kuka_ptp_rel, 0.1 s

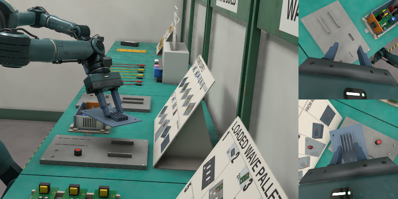R joints 89 34 -96 94 -124 96 108, 565 -232 122, 38 -44 -82, -75 -66 0, 38. L joints 82 80 -90 120 -91 49 -8, 448 272 114, 40 -41 -82, -71 -70 0, 60. Torso joints 334. Base. Camera 674 -1444 508, 0 96 -27, 100 2 5

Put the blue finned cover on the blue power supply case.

R: PTP_REL {A1 0.32, A2 1.38, A3 0.12, A4 3.39, A5 -0.63, A6 -2.95, A7 -4.61}
R: GRIP(28.9)
